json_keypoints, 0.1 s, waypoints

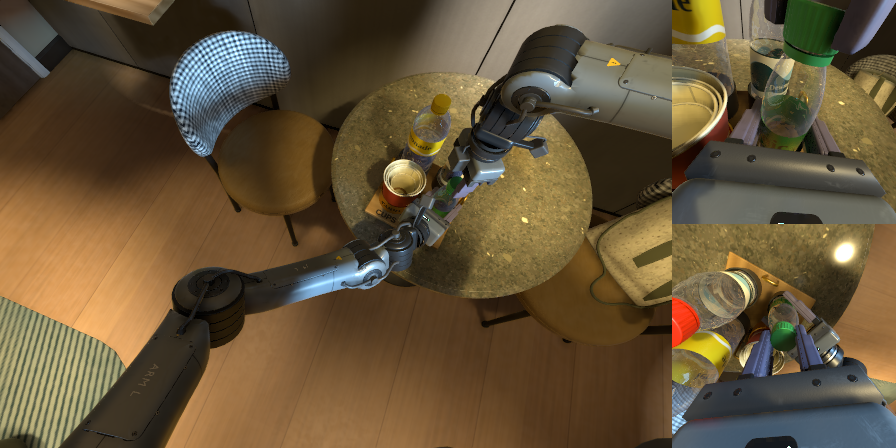R 477 -312 980, -1 1 -100, -100 4 1, 33. L 484 -322 874, 55 -78 -31, -82 -58 1, 56. Base. Camera 215 -10 1542, 36 -6 -93, -17 -99 0
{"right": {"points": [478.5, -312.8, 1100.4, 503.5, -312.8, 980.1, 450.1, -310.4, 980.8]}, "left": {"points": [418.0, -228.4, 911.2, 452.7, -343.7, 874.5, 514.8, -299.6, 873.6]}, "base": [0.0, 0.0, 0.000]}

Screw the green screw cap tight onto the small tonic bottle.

{"right": {"points": [475.8, -313.8, 1093.9, 484.7, -318.6, 973.9, 467.4, -307.9, 973.9]}, "left": {"points": [417.8, -228.2, 911.0, 453.4, -342.8, 874.2, 513.4, -299.9, 872.6]}}
